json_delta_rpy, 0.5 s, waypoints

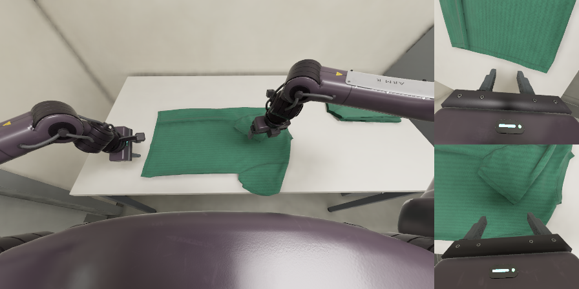R 475 -180 111, 23 2 -97, 18 -98 2, 90. L 420 316 91, 38 0 -93, -92 -7 -38, 46. Base. Head 0 58. Camera 123 1 599, 53 0 -85, 0 -100 0

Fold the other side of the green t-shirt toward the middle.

{"right": {"position": {"x": -50.1, "y": 2.0, "z": -2.7}, "rotation": {"roll": -2.1, "pitch": 2.7, "yaw": 20.2}, "grip": 0.72}, "left": {"position": {"x": -12.3, "y": -5.7, "z": -1.8}, "rotation": {"roll": 0.0, "pitch": 5.8, "yaw": -0.9}, "grip": 0.46}, "base": {"forward": -0.3, "left": 0.1, "turn_left": 0.0}}
